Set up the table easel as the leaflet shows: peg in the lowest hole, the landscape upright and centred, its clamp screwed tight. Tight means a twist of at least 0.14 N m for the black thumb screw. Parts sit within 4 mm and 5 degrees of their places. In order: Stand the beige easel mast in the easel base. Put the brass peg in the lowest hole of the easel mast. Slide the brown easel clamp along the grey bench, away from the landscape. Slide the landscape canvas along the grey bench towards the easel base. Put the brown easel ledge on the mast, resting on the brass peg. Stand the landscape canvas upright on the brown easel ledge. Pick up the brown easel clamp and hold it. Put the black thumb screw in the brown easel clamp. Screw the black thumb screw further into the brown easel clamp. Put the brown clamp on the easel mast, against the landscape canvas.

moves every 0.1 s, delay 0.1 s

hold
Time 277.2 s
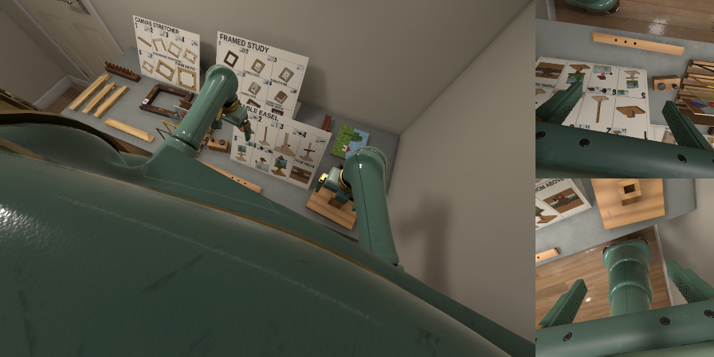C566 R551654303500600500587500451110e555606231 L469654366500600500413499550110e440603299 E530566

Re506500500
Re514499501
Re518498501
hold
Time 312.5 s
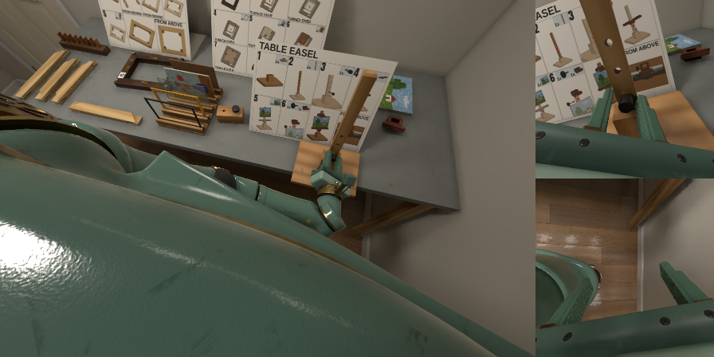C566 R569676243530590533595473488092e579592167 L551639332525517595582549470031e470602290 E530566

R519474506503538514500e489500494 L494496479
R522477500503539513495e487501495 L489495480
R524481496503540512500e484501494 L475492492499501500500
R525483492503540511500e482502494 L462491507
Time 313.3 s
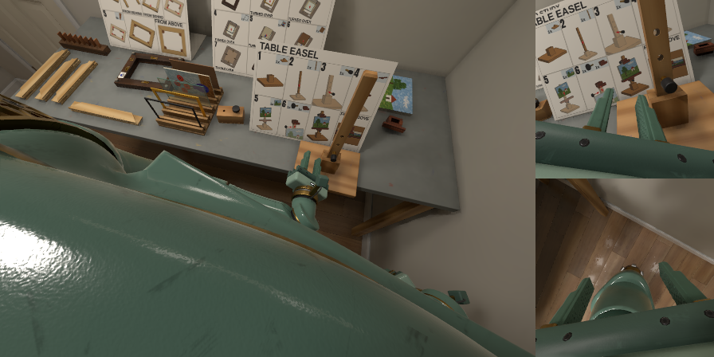C566 R589661239521597511530504405090e565594162 L532637334526517595582549469031e450604295 E530566

R530490484503541508500
R531491485502541508500e490511513
R532491486502541508500
R533490488501541507500
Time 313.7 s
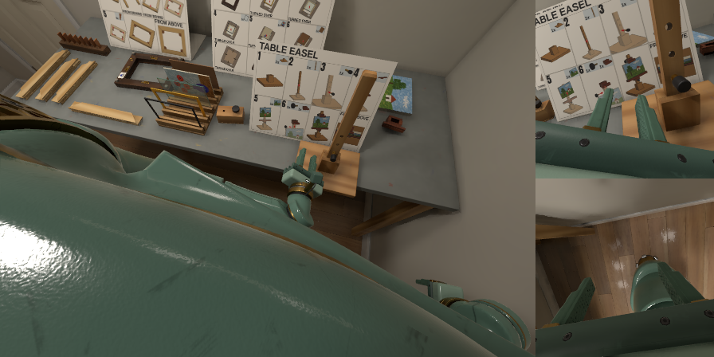C566 R603656232513599504466508406087e560598168 L532637335525516595582549470031e450604296 E530566

R533490490500541507500
R531489493500539507500e511512529
R525490496500531506500
R518493498500521504500
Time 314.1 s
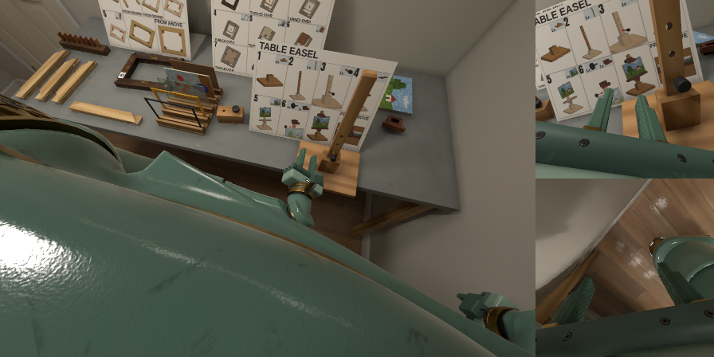C566 R618652228501600500416501446087e563604180 L532638335525517595582549470031e450604295 E530566

R509496500500511502500
R502498500
hold
hold
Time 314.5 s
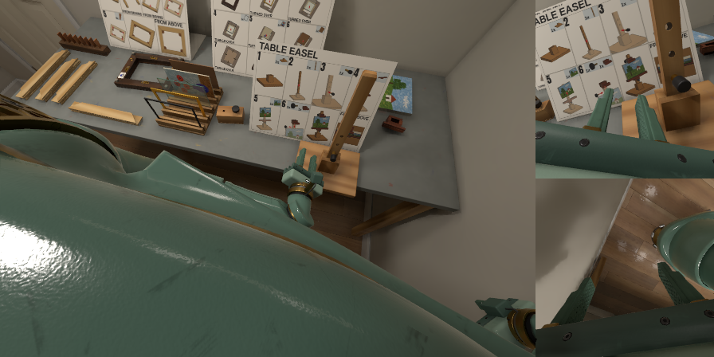C566 R620651227499600500411500455087e565604182 L532638335525516595582549470031e450604295 E530566

B500500501
B503500507
B508500518
B514499530
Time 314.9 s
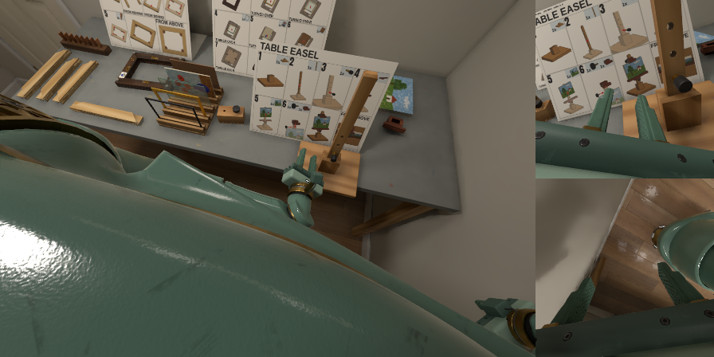C566 R620651228500600501411500455087e565604183 L532637335525516595582549470031e450604296 E530566

R501500502499500500500 B519499542
B523499552
B527499560
B531499567
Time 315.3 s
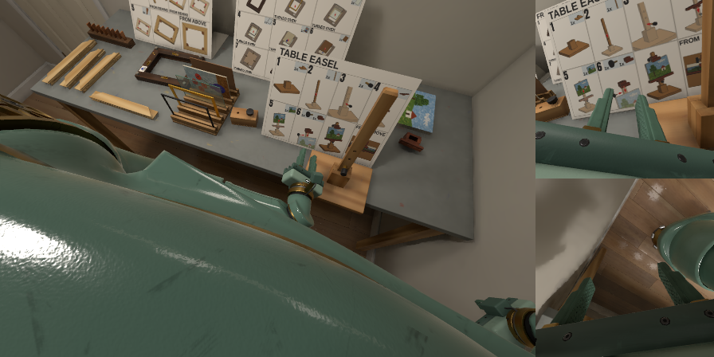C566 R620651228500600500411500455087e567604186 L532637335525516595582549470031e449604296 E530566

B533499572
B534499574
B534499575
B533499574
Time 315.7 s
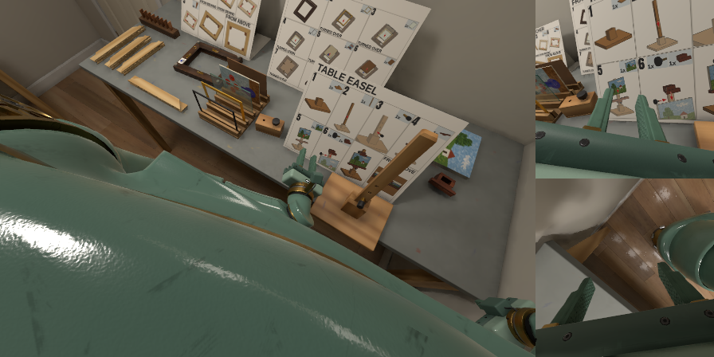C566 R620651228499600500411499455087e567604186 L531638335525517595582549470031e449604296 E530566

B532499570
B530499564
B526499557
B522499548
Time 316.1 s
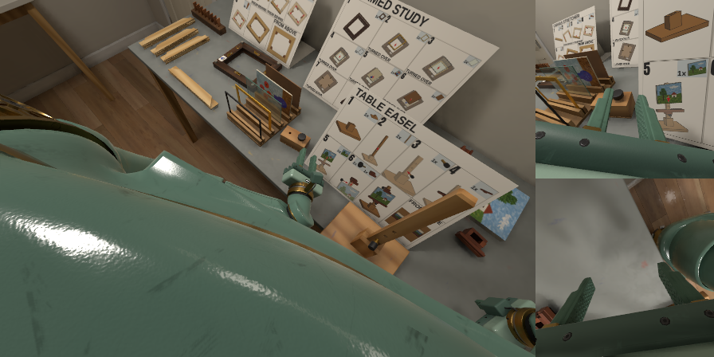C566 R620651228499600500411499455087e566604184 L531638335525517595582549470031e449604295 E530566

B517499538
B512500526
B506500514
L499499499
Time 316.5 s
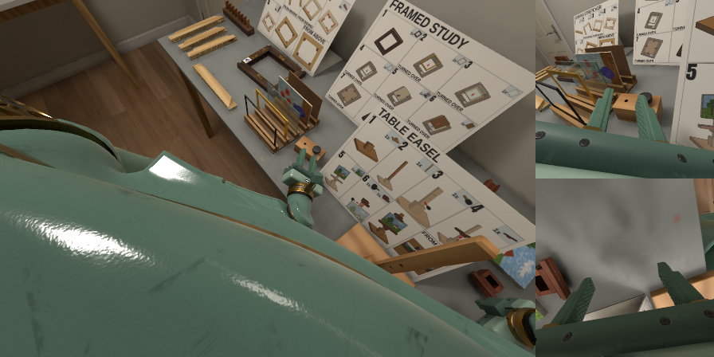C566 R620651227499600499411499455087e565604182 L532638335525517595582549470031e450604295 E530566

hold
hold
hold
hold
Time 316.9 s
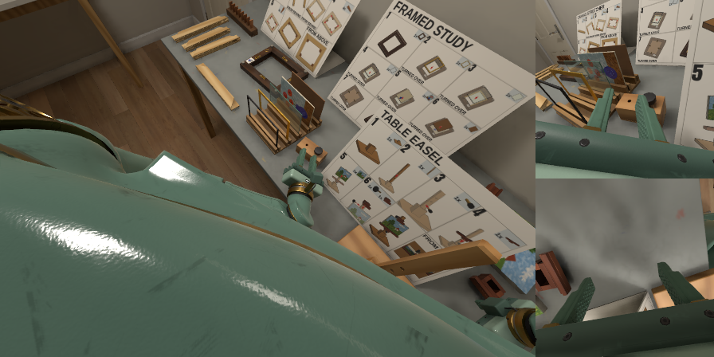C566 R620651228500600500411499455087e565604182 L532637335525516595582549470031e450604296 E530566

hold
hold
R521490496502504498500
R542481492504508497500
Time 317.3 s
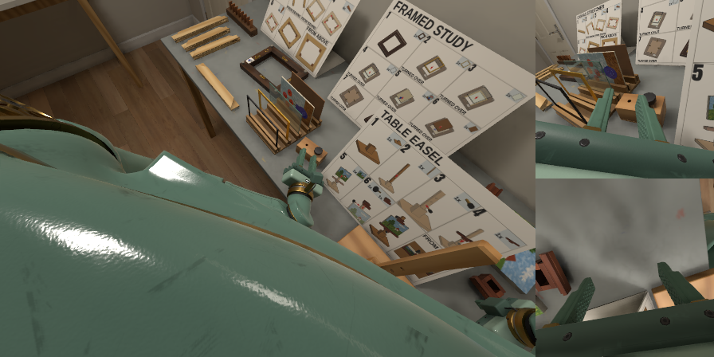C566 R621650227500600500410500455087e567604183 L532637335525516595582549470031e450604296 E530566

R550481490504509496500
R551486489504508496500
R551493491504507497500
R550500494503505497500
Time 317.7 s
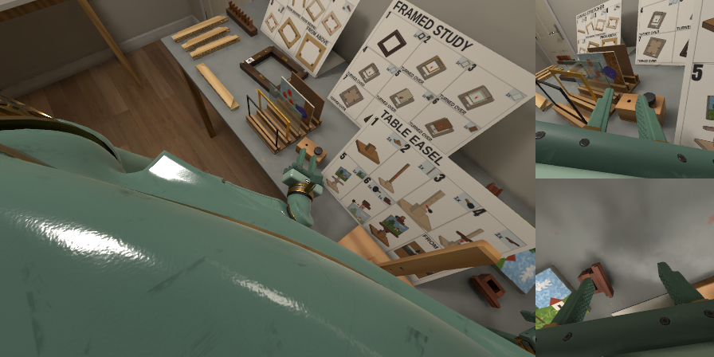C566 R646643223506600507405507469087e581601185 L532637335525516595582549470031e450604296 E530566

R542511506500501498500
R529520521498496501500
R507518535496492503500
R489512542495490503500
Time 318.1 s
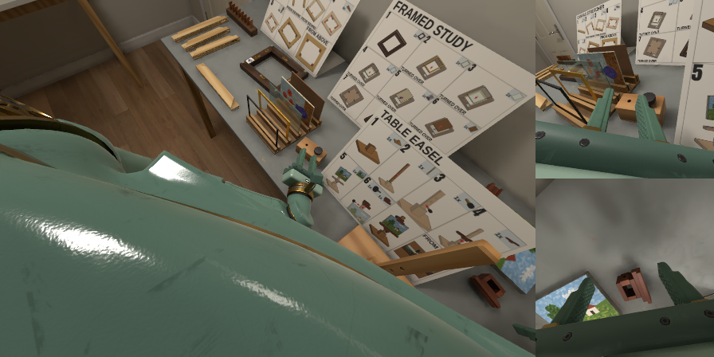C566 R659649228504600506406506467087e592597195 L531637335525517595582549470031e450604296 E530566

R483506536496491502500
R485502526497494502500
R492500513
R497500504500499500500
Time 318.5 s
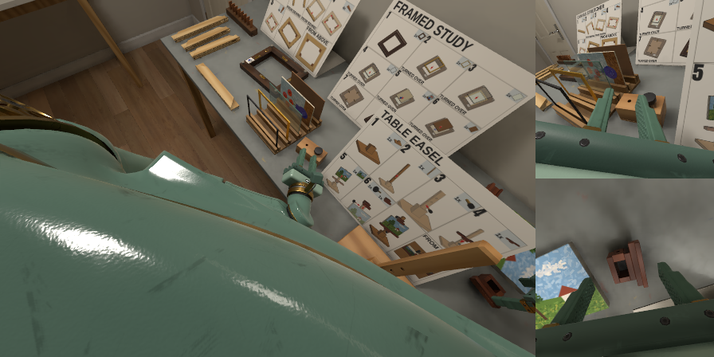C566 R653652242500600500410500456087e593598203 L532637335525516595582549470031e450604295 E530566

hold
hold
E498500
E483498
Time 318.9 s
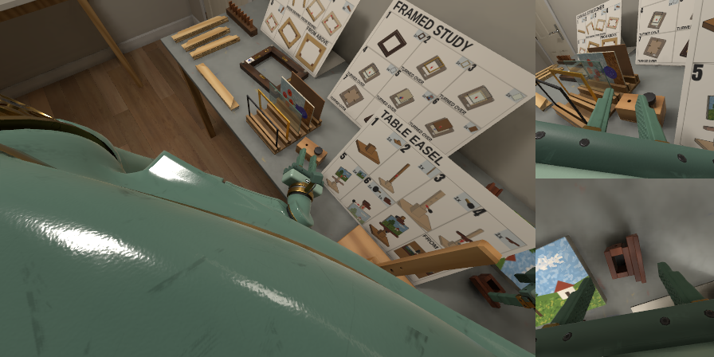C566 R652652243500600500410500455087e592598202 L532637335525516595582549470031e450604295 E530566

E456495
E422492
E391489
E370487
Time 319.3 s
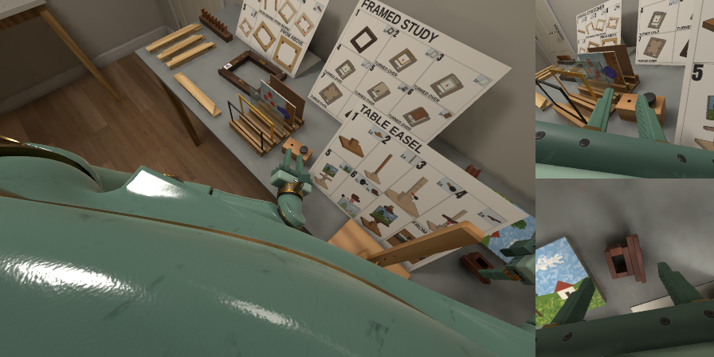C565 R648652275500600500422500437087e598599223 L510638339504516599586549488031e438605283 E517565

E361486
E366486
E385488
E415491
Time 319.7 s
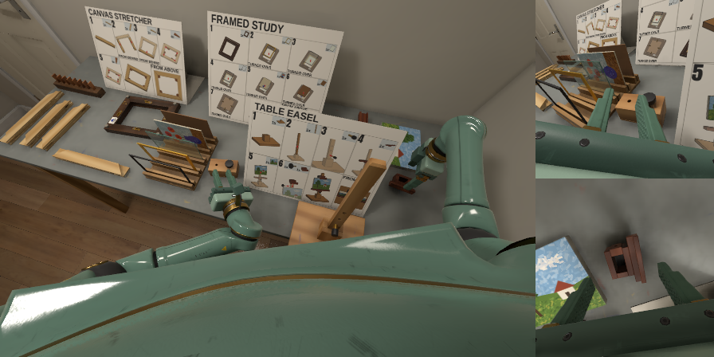C562 R601653350500600500470500405087e588600278 L451639326449516584578549538031e423606240 E483561

E450495
hold
hold
hold
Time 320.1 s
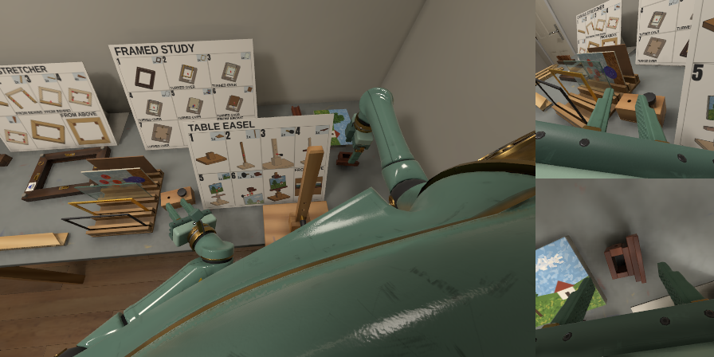C560 R571653370500600500493500400087e576600297 L431639312431516570567549555031e424606222 E470560

hold
hold
hold
R499516499499500500500
R498531499
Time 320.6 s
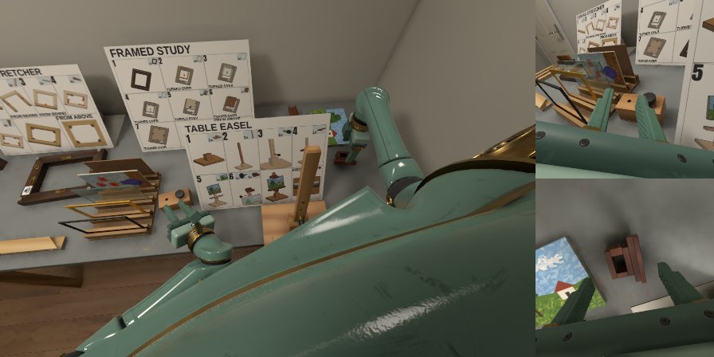C560 R571656370500600499493499400087e575600298 L431639312430516570567549555031e424606221 E470560

R499533499
R500528499
R500518500
R499508500
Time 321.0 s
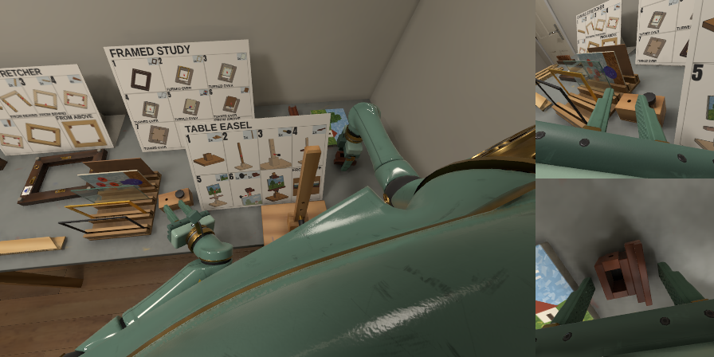C560 R571668369500600499493499400087e574600299 L431639312430517570567549555031e424606221 E470560

hold
hold
hold
R500500500500500500460
R500500500500500500460
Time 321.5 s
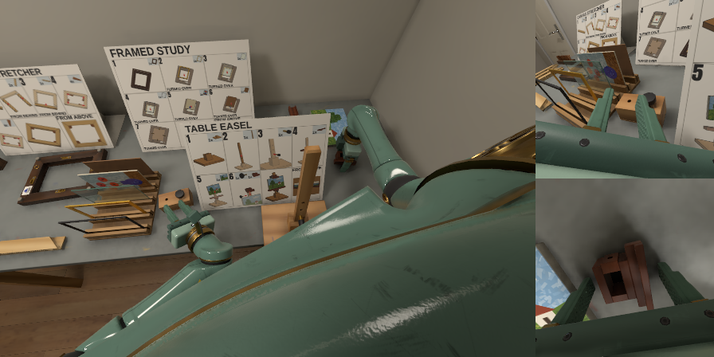C560 R570669369500600499493499400086e574600299 L431639312430516570567549555031e424606221 E470560

R500499500500500500460
R501499499500500500490
R501499499500500500490
R500499500500500500490
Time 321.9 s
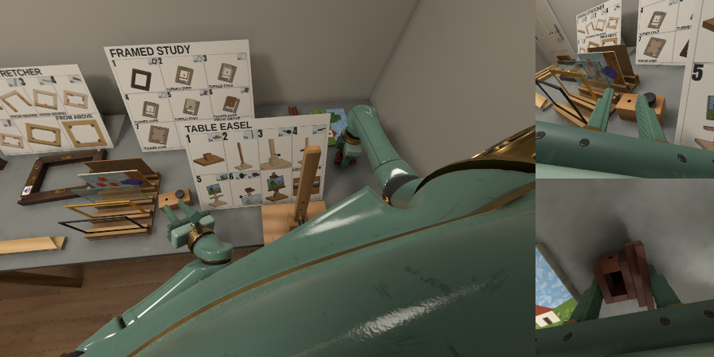C560 R571669369500600499493499400055e574600299 L431639312430516570567549555031e424606221 E470560

hold
hold
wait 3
R503496496500501500500
R507493492
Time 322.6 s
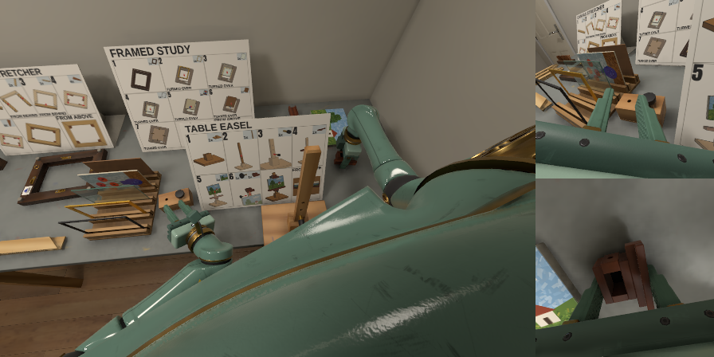C560 R572668368500600499492499400055e575600298 L431639312430517570567549555031e424606221 E470560

R513494485500503500500
R519498478500505500500
R524500473500506500500
R527500470500506500500
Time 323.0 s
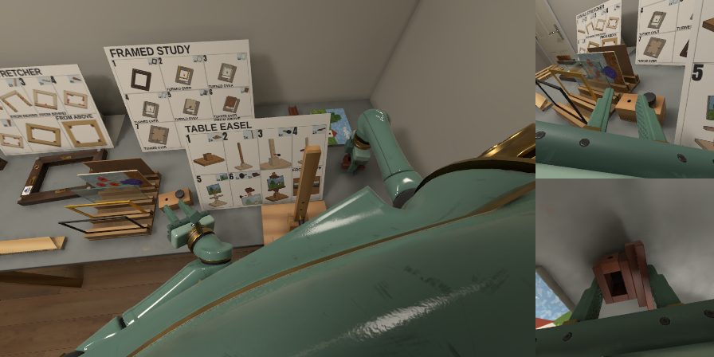C560 R579667360500600500486500401055e580602288 L431639312430516570567549555031e424606221 E470560

R528500468499506500500
R528500468499507500500
R528500469500507500500
R529500469500507499500
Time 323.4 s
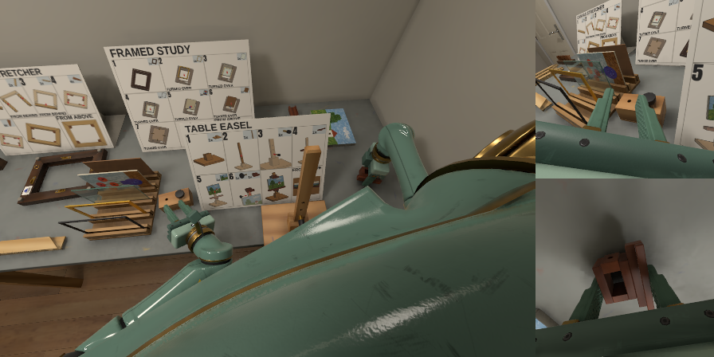C560 R592667346500600500476500403055e586602275 L431639312430516570567549555031e424606221 E470560

R528500468500507500500
R528500468500506500500
R528499468500506500500
R527500469500507500500
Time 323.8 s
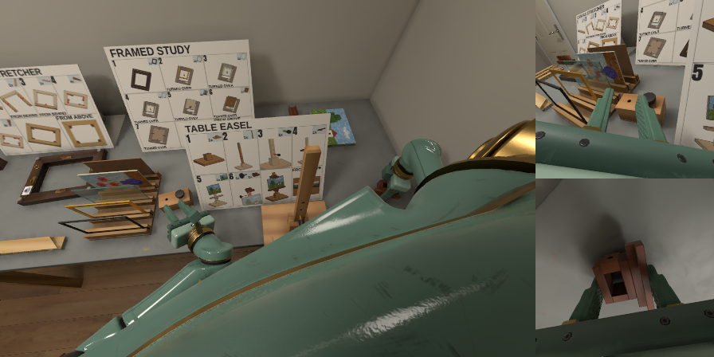C560 R606667330499600500465500406055e591600262 L431639312430516570567549555031e424606221 E470560

R524500474500506500500
R519500479499504500500
R512504486499503499500
R506508493
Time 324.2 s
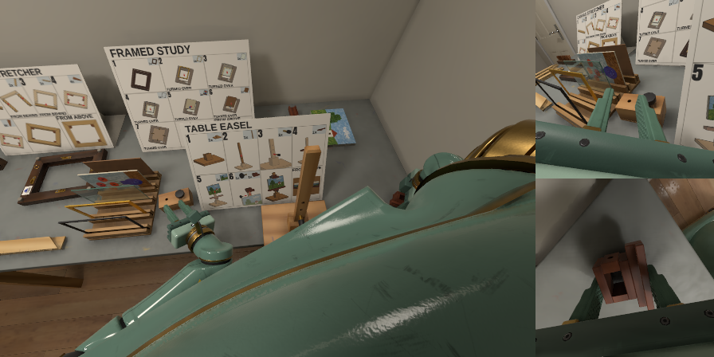C560 R613668322500600499459499409055e592598255 L431639312430516570567549555031e423606221 E470560

hold
hold
hold
hold
R500500500500500500531
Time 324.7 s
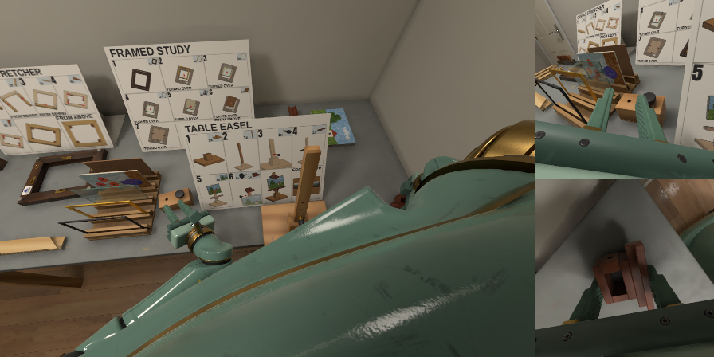C560 R613669322500600499460500409055e592598255 L431639312430516570567549555031e424606221 E470560

hold
hold
hold
R500495500
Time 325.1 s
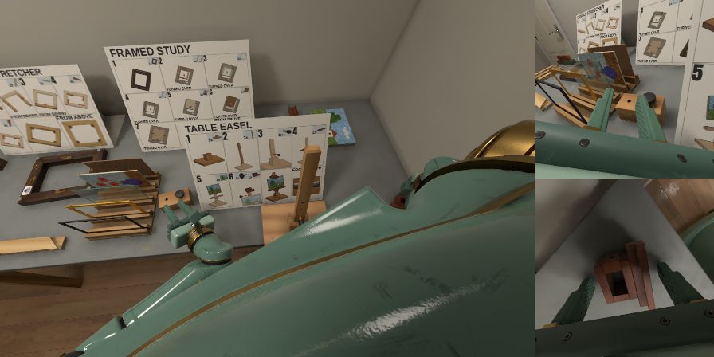C560 R613669322500600499460500409086e592598255 L431639312430516570567549555031e424606221 E470560

R500487500
R500475499e509493493
R500462499
R500459500500500500505
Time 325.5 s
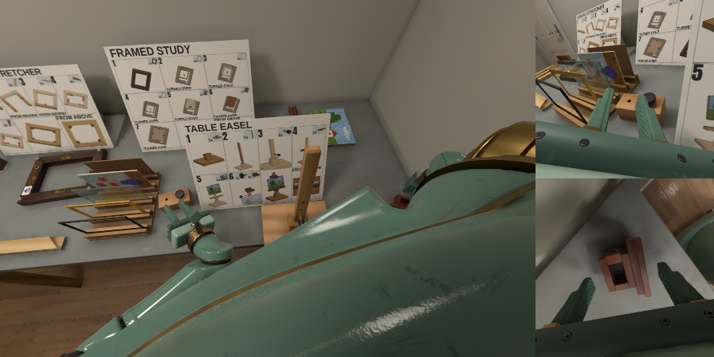C560 R613658322501600500459500409086e596596252 L431639312430516570567549555031e424606221 E470560

R501465501500500499500
R500470501
R498472501500500501500
R498479501500500502500
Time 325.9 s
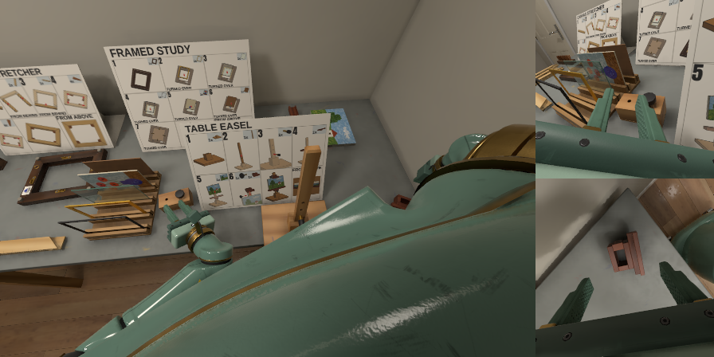C560 R613643323501600500460501409091e601591251 L431639312430516570567549555031e424606221 E470560

R500490500
R500498500499500501503
hold
R499500500500500500495
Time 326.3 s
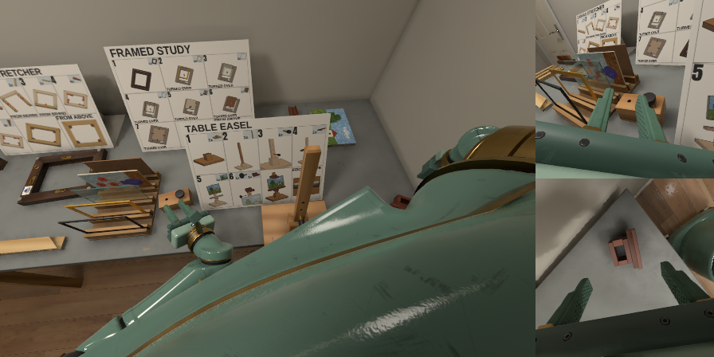C560 R613641323500600499459499409092e603590251 L431639312430516570567549555031e423606221 E470560

hold
R500499500
hold
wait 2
B500499504
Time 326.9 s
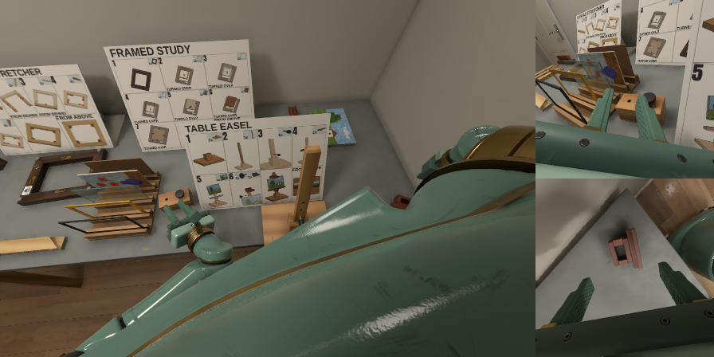C560 R613641323500600500459500409089e603590251 L431639312430516570567549555031e423606221 E470560

B499495513
B497490526
B495486540
B494482552
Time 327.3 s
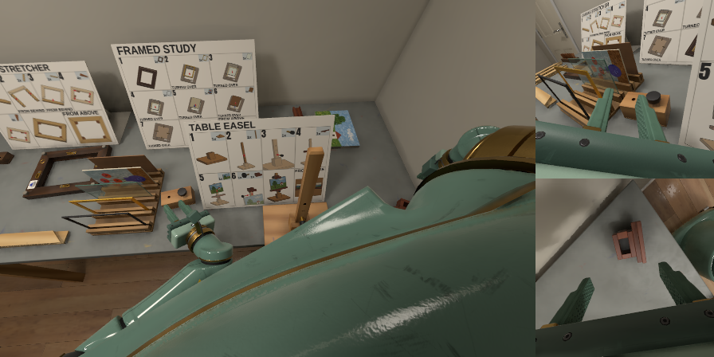C560 R613641323500600500459500409089e603590251 L431639312430517570567549555031e424606221 E470560

B494478561
B493476567
B493475571
B493474572
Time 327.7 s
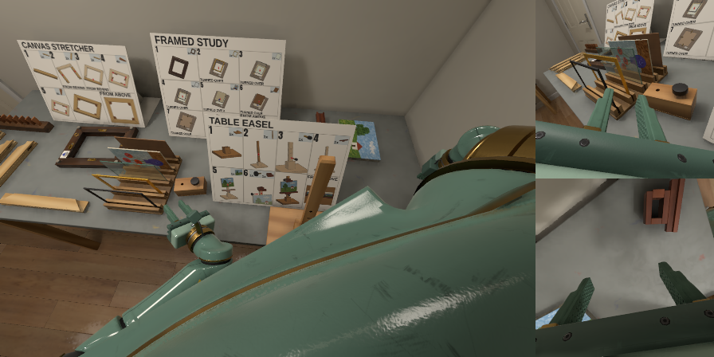C560 R613641323500600500459500409089e602590252 L431639312430516570567549555031e423606221 E470560

B493475569
B493477564
B494479556
B495483545
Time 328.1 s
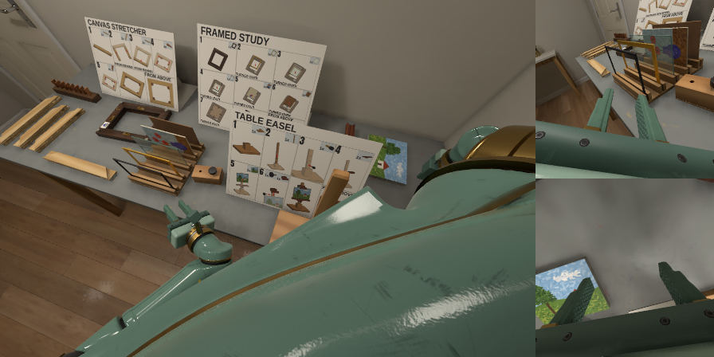C560 R613641323500600500459500409089e602590252 L431639312431516570567549555031e423606221 E470560

B496488533
B498493519
hold
hold
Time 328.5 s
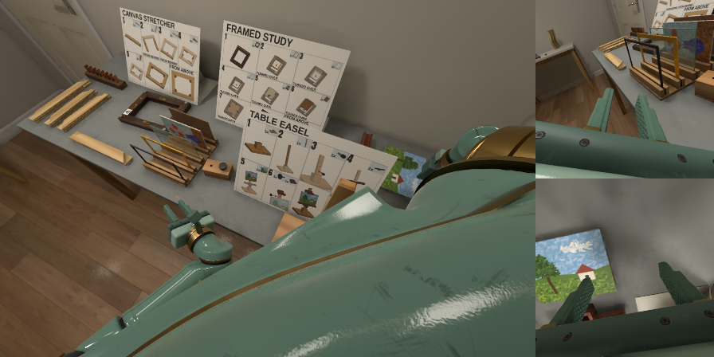C560 R613641323500600499459500409089e602590252 L431639312430516570567549555031e423606221 E470560

hold
hold
hold
R500503500e511493498 L500504500e504506496
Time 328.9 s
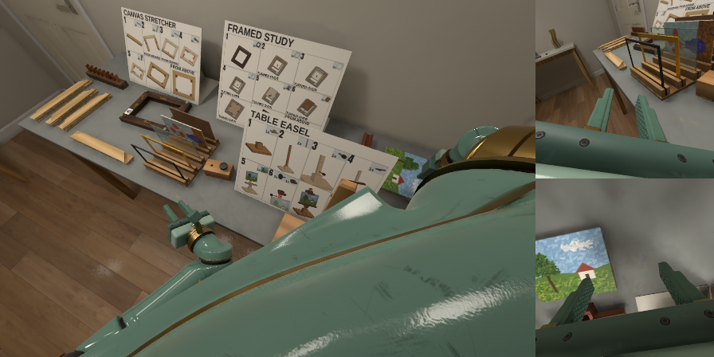C560 R613641323500600500459500409089e603590252 L431639312430516570567549555031e423606221 E470560

R500511500e523485498 L500511500e509516490
R500519500e527485499 L500519499e511524488
R500523500500500500500e523489502 L500524499e511527489
R500524500e518493504 L500525500e511526491
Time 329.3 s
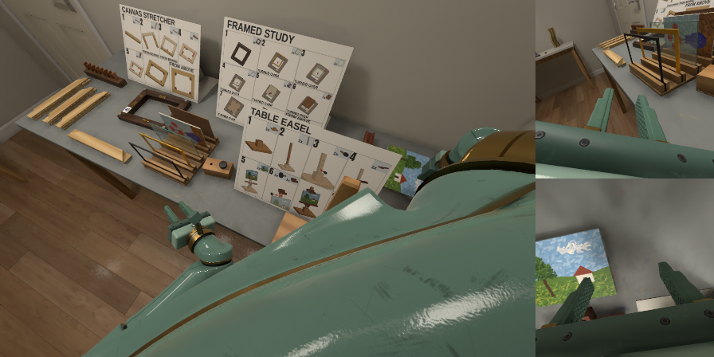C560 R614642322501600499459499409089e613578250 L431640310430517570567549555031e429608216 E470560

R500522500e514496504 L500522500e510524492
R500519500e513496505 L500519499e508523492
R500515500e512494506 L500515500e508523491
R500509500e512490506 L500508500e508519491
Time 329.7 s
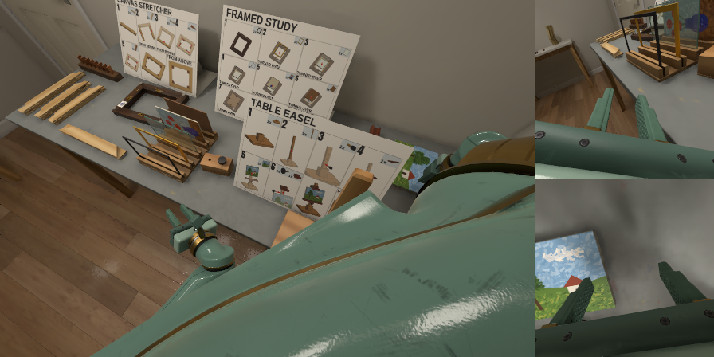C560 R615642320501600499459500409089e621567251 L432640309430517570567549555031e434610211 E470560

Re508489504 Le507509493
hold
hold
hold
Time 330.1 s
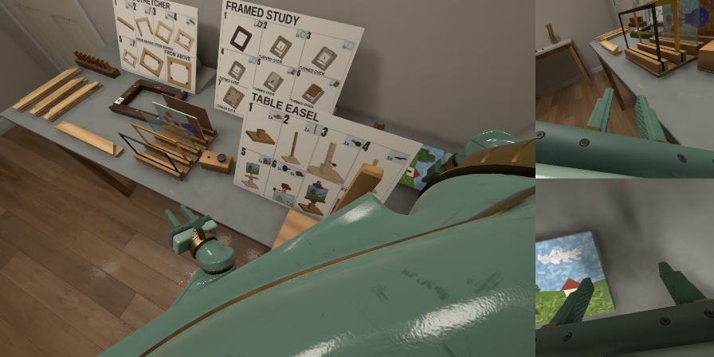C560 R615641319500600499459500409089e623562252 L433639308430517570567549555031e436610208 E470560

hold
R500500500
R502500504501497500500
R504501511503494499500
R507502519504490498500e497510507
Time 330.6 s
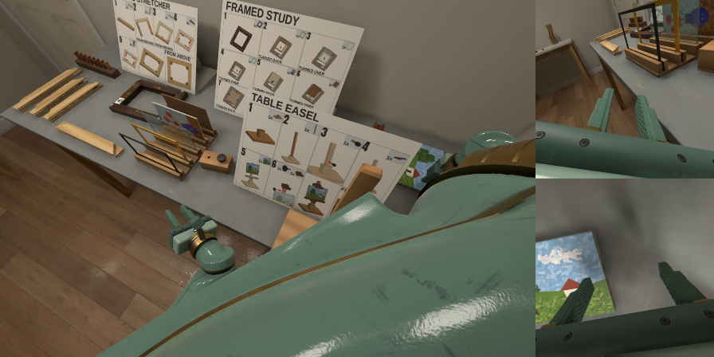C560 R616642321501600501463502407089e623563253 L433639308430517570567549555031e436610208 E470560

R511502525505486498500e495515510
R514502531506482497500e495515514
R516501537507479495500e494516518
R518500540507476493500e492518521
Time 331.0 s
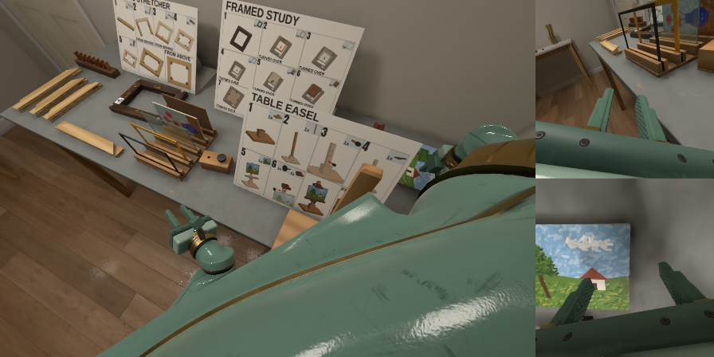C560 R622642335504599511490511401089e620569259 L433639308430517570567549555031e436610208 E470560

R519499542507474492500e490520524
R519498543506473491500e489519526
R519496543505472490500e488517529
R519494542504472489500e487514530
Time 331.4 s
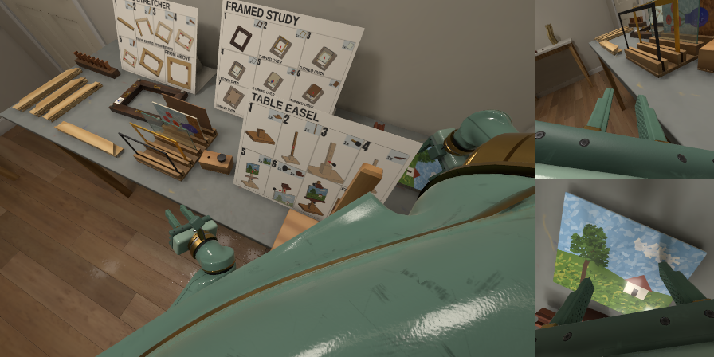C560 R629642351509597521527518405089e616577271 L433639308430517570567549555031e436610208 E470560

R518494539504473489500e487511529
R516493535503474489500e487509528
R514493531501475489500e488506528
R512494527500477489500e489504526
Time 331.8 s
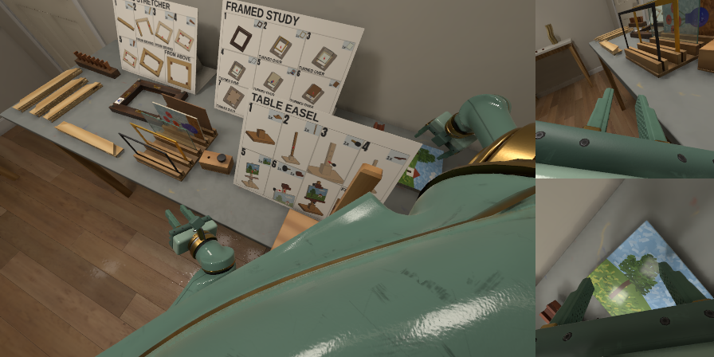C560 R638639370514594530568513428089e610581284 L433639308430517570567549555031e436610208 E470560

R510494523500480491500e490502523
R508494519500482492500e491501520
R506495515499485493500e493500516
R504497510499489495500e495500512
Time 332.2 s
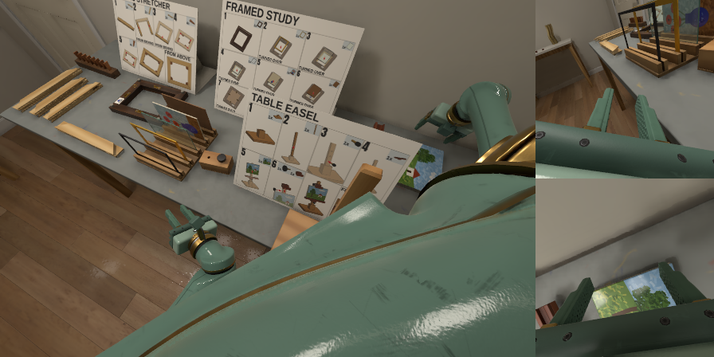C560 R641638378516593533585504448089e606581293 L433639308430517570567549555031e436610208 E470560

R502498506500494497500e497500507
R501498503500497498500e498500503
hold
hold
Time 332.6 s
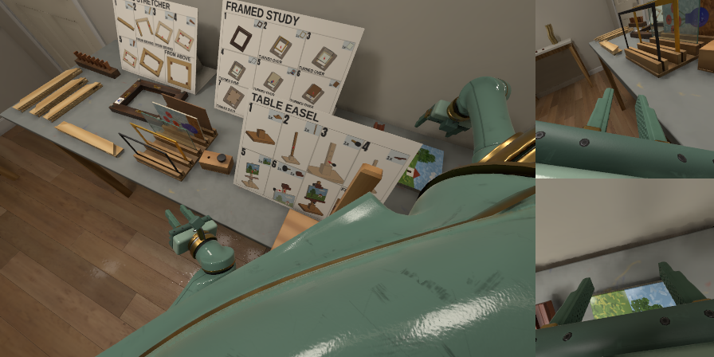C560 R642637380517593534590500456089e605581295 L433639308430517570567549555031e436610208 E470560

R500515500
R499530500
R498534499
R496530496
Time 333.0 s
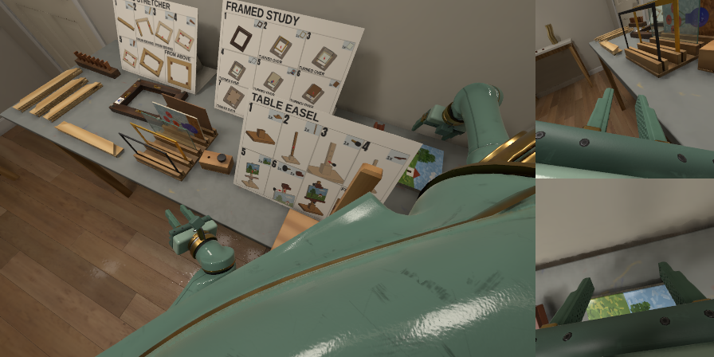C560 R642647380517593533590500456089e603582297 L433639308430517570567549555031e436610208 E470560

R492517487
R489506478
R487501472
R485501468500500501500
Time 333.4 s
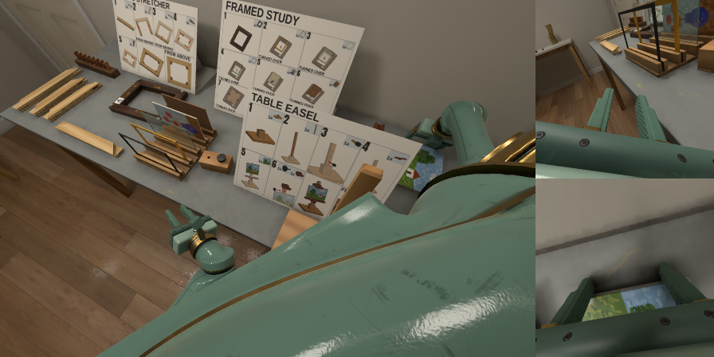C560 R638652374517593534590499456089e603588287 L433639308430517570567549555031e436610208 E470560

R484501467
R484500468
R484500468
R484501468
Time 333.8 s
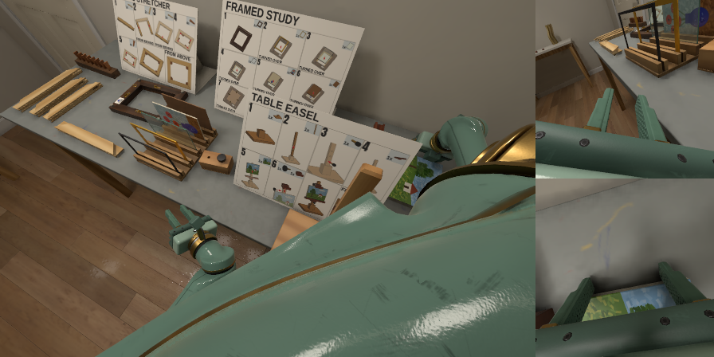C560 R630651358517593534590500456089e602592270 L433639308430517570567549555031e436610208 E470560

R485501468
R484501468
R484501468
R484501468
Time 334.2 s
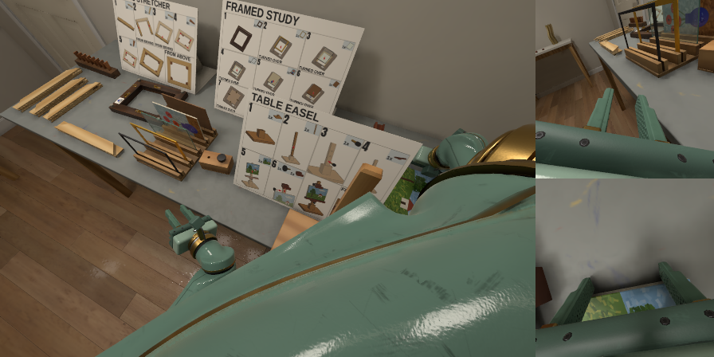C560 R624651346516593534590500456089e600594255 L433639308430517570567549555031e436610208 E470560

R484501468
R484501468
R484501468
R484501468
